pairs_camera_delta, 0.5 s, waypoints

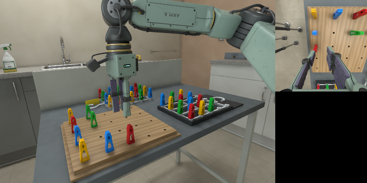R -41 45 421, 4 96 28, -50 -22 84, 34. Camera 281, -4 -96 -27

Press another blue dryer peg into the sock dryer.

position x=-39 y=+28 z=-44 rotation rx=-0.3 ry=+0.0 rz=+0.2
